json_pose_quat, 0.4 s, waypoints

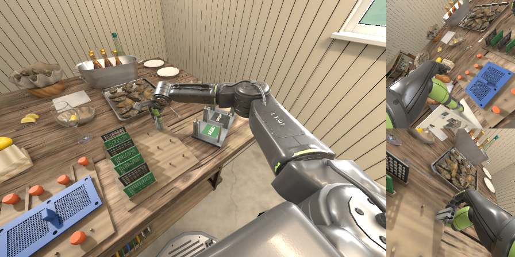R 649 -92 85, 2 -2 -100, 97 23 1, 23, tips 15 24 125, 24 62 126, 6 63 126, -10 41 66, -22 39 60. L 354 414 323, 1 -1 -100, -100 0 -1, 96, tips 15 12 123, 21 -106 124, 4 -106 125, -13 -107 122, -28 -104 102. Base. Camera 96 -32 546, 64 -30 -71, -42 -91 0
{"right": {"position": [0.649, -0.092, 0.085], "rotation": [0.013, 0.619, 0.785, -0.003], "gripper": 0.023, "thumb": [0.015, 0.024, 0.125], "index": [0.024, 0.062, 0.126], "middle": [0.006, 0.063, 0.126], "ring": [-0.010, 0.041, 0.066], "little": [-0.022, 0.039, 0.060]}, "left": {"position": [0.354, 0.414, 0.323], "rotation": [0.001, 0.707, -0.708, 0.004], "gripper": 0.096, "thumb": [0.015, 0.012, 0.123], "index": [0.021, -0.106, 0.124], "middle": [0.004, -0.106, 0.125], "ring": [-0.013, -0.107, 0.122], "little": [-0.028, -0.104, 0.102]}, "base": [0.000, 0.000, 0.000]}

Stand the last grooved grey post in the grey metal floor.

{"right": {"position": [0.648, -0.092, 0.103], "gripper": 0.006, "thumb": [0.017, 0.048, 0.118], "index": [0.022, 0.050, 0.122], "middle": [0.006, 0.055, 0.121], "ring": [-0.010, 0.041, 0.061], "little": [-0.021, 0.039, 0.056]}, "left": {"position": [0.354, 0.413, 0.323]}}
